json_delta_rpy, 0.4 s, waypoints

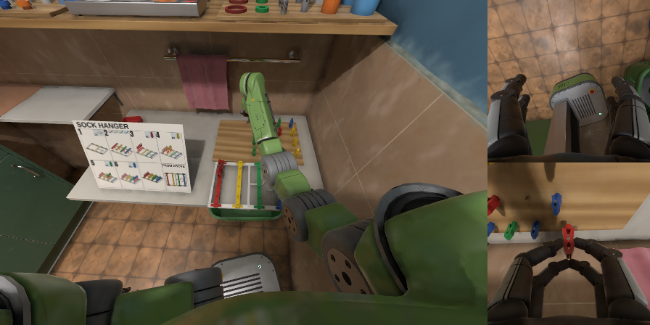R 770 -189 946, 51 -13 -85, 26 97 0, 11, tips 19 -13 146, 18 14 146, -18 5 142, -18 -5 142. L 83 440 684, 0 0 -100, 91 -42 0, 126, tips 18 74 147, 18 -74 147, -18 -74 147, -18 74 147. Base. Head -12 54. Camera 104 -14 1468, 57 -12 -81, -20 -98 0

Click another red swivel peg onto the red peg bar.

{"right": {"position": {"x": -125.1, "y": 87.8, "z": 0.1}, "rotation": {"roll": -0.1, "pitch": 0.6, "yaw": -0.1}, "grip": 0.00, "thumb": {"thumb_x": 0.0, "thumb_y": 25.0, "thumb_z": -14.0}, "index": {"index_x": 0.0, "index_y": -36.0, "index_z": -21.0}, "middle": {"middle_x": 0.0, "middle_y": -24.0, "middle_z": -15.0}, "ring": {"ring_x": 0.0, "ring_y": 24.0, "ring_z": -15.0}}, "left": {"position": {"x": 0.2, "y": 0.1, "z": -0.2}, "rotation": {"roll": 0.0, "pitch": -0.1, "yaw": 0.0}}}
